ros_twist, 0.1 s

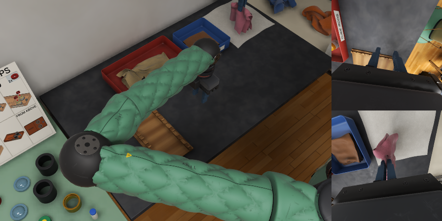R 878 -356 144, -1 0 -100, 0 -100 0, 5. L 618 123 154, 0 0 -100, -100 0 0, 36. Base. Camera 106 683 1091, 46 -37 -81, -62 -78 0

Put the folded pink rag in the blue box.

right_twist: {linear: {x: 0.100, y: 0.041, z: -0.009}, angular: {x: 0.00, y: 0.00, z: 0.00}}
right_gripper: {position: 0.000}
left_twist: {linear: {x: 0.003, y: 0.004, z: -0.002}, angular: {x: 0.00, y: 0.00, z: 0.00}}
left_gripper: {position: 0.036}
cmd_vel: {linear: {x: 0.000, y: 0.000}, angular: {z: 0.00}}
